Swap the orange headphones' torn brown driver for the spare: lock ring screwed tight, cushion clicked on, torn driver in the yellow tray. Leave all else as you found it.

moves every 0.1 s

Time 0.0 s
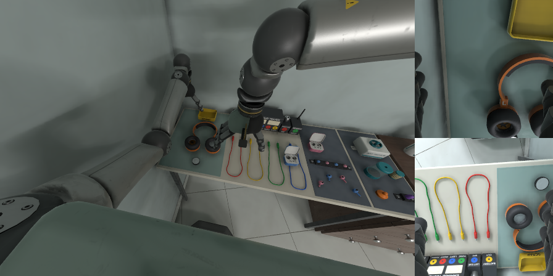C552 R526594315501600500402501519126t500425645i523574647m500574647r477574647e591502287 L473625401501600500598499481126t500576645i523426647m500426647r477426647e455599318

R500499499 L500499499
R503500499500496500500t500503500i500496500m500496500r500496500 L504498499501503500500t500496500i500504500m500504500r500504500
R507502500500491501500t500507500i500493500m500493500r500493500 L509498498503509499500t500492500i500508500m500508500r500508500
R514505502499483502500t500510500i500491500m500491500r500491500 L520497497505518499500t500490500i500510500m500510500r500510500
R521507504499475503500t500510500i500490500m500490500r500490500 L531496496508528499500t500490500i500510500m500510500r500510500
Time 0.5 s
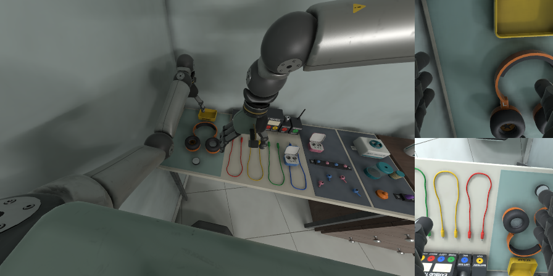C552 R530595316499600499400499500114t500433646i523565647m500565647r477565647e594503286 L480624401503600505592500462113t500567645i523436647m500436647r477436647e458600317

R525509505499469504500t500509500i500490500m500490500r500490500 L539495496510534500500t500491500i500510500m500510500r500510500
R529510505499465504500t500507499i500490499m500490499r500490499e520506491 L542495496512537501500t500493500i500504500m500504500r500504500
R530511506499462504500t500506499i500489499m500489499r500489499e519505490 L543494496513539502500i500504500m500504500r500504500
R530511507500461505500t500506500i500489500m500489500r500489500e519506490 L543495495513539504500t500495502i500505501m500505501r500505501
R530511507501460506500t500507499i500489500m500489500r500489500e518507490 L543495495513539505500t500504500i500501500m500501500r500501500
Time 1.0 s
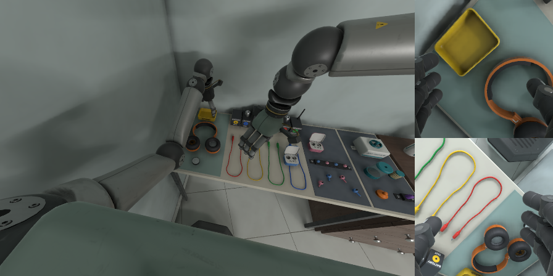C552 R543601320493600494418491443090t500442645i523550646m500550646r477550646e605506280 L500622400508597523551516416097t500559646i523444647m500444647r477444647e467605310

R531510507501460506500t500508499i500489500m500489500r500489500e516506491 L543495496514539507500t500501499i500500499m500500499r500500499
R531511506502460506500t500509500i500489500m500489500r500489500e514506492 L543495496515538508500t500497500i500501500m500501500r500501500
R530511507502460507500t500510500i500489500m500489500r500489500e512505492 L543495496515537509500t500480500i500509500m500509500r500509500
R530511507503461507500t500510500i500488500m500488500r500488500e511508495 L541495496515536511500t500499499i500499500m500499500r500499500
R530510507504461508500t500510500i500488500m500488500r500488500e513514497 L541495496516536513500t500503499i500497500m500497500r500497500
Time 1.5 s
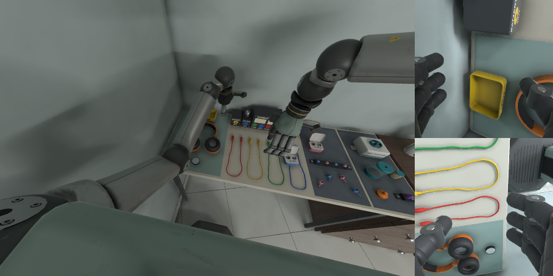C552 R562608324485598488487486402058t500456645i523531647m500531647r477531647e613510275 L526619399514589543473546415087t500552646i523447647m500447647r477447647e471607307

R530511506504461508500t500510500i500495500m500495500r500495500e515520499 L541495496516535514500
R529511506504462508500t500511500i500496500m500496500r500496500e511517500 L541496496516534515500
R527510506504465507500t500511500e507515501 L539496497516531515500
R524509505504467507500t500501500i500499500m500499500r500499500e505513502 L536496496516529515500
R518507503504474506500t500510498i500493499m500493499r500493499 L528496497513523513500
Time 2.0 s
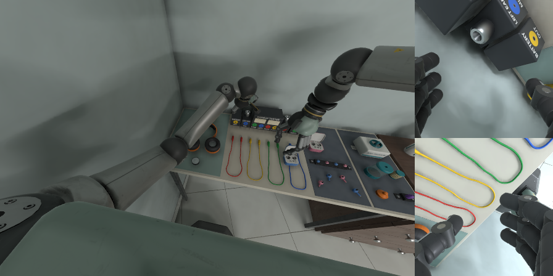C552 R576613328479596483552496414042t500467645i523526646m500526646r477526646e620518274 L548617397520578559420548463096t500557645i523444647m500444647r477444647e469601312

R513504502503481505500t500502500i500499500m500499500r500499500 L519496498509516510500
R507502501502489503500t500505500 L509498499505508505500
R502500501t500507499i500498500m500498500r500498500 L502499499502503501500
Rt500518495i500491498m500491498r500491498
Rt500501500i500501500m500501500r500501500
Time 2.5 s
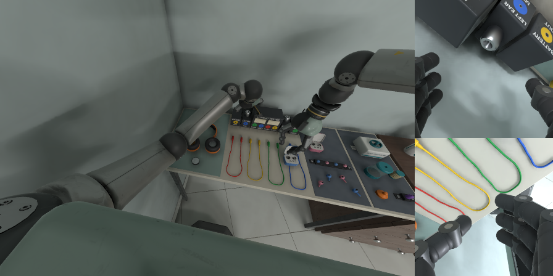C552 R580615329478596482563500422022t500480643i523519645m500519645r477519645e620519274 L552617397521576562414544475096t500558645i523444647m500444647r477444647e469597315

hold
hold
L499498498
R498498498t500498501 L499497498
hold
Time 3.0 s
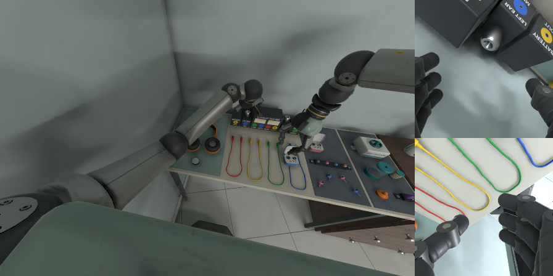C552 R579615328478596482563500422033t500474644i523524646m500524646r477524646e620519274 L552617397521576562414544475096t500558645i523444647m500444647r477444647e469597315

hold
R498499499500499500500
hold
R499499499
Le498490507
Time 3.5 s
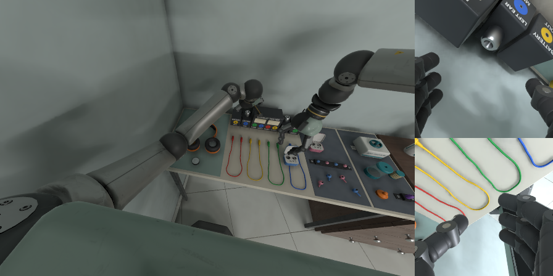C552 R579614328478596482563500423034t500473645i523524646m500524646r477524646e620519274 L552616397521576562414544475096t500558645i523444647m500444647r477444647e469597315

Le496481513
L497499499e496477515
Le497476514
Le497475513
Le498472513
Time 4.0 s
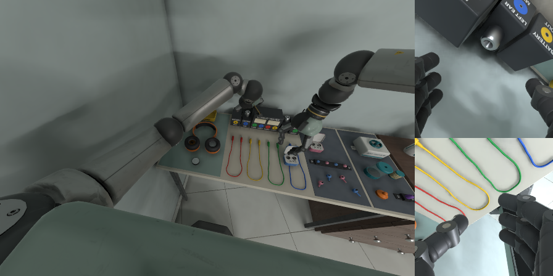C552 R579614328478596482563500423034t500473645i523524646m500524646r477524646e620519274 L553617397521575563414545476096t500558645i523444647m500444647r477444647e467587322

L497499499499500500500e498470513
Le498470512
L498498499e499469510
Le500469508
L498498499e500469507
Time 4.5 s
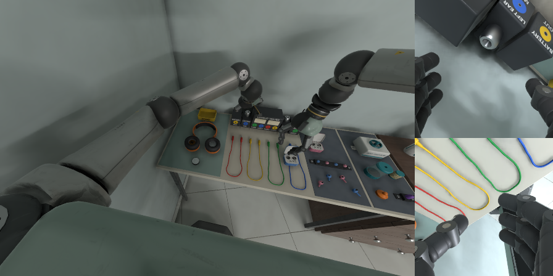C552 R579614328478596482563500423034t500473645i523524646m500524646r477524646e620519274 L552617397522575562414545476096t500558645i523444647m500444647r477444647e465571328

L498498499e502469505
Le504468503
L498498499500499500500e506470501
L498498499e507471499
Le509470500
